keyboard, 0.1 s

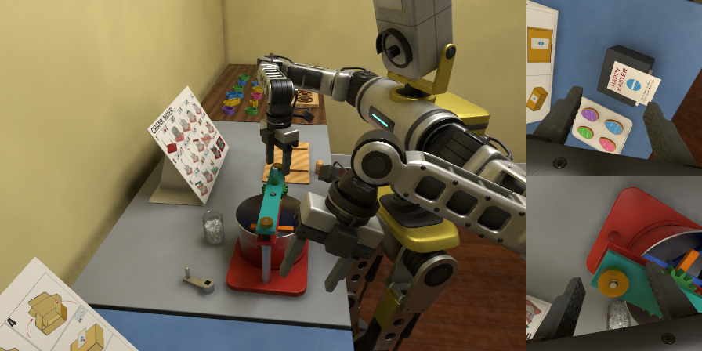R 40 501 889, -1 100 0, 55 1 -83, 64. L 68 413 398, -36 93 -6, 93 36 -5, 64. Base. Camera 705, 0 52 86, 100 0 0

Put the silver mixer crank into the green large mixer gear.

R> a2 r13 w2 L> a13 f10 w15 i2 q3
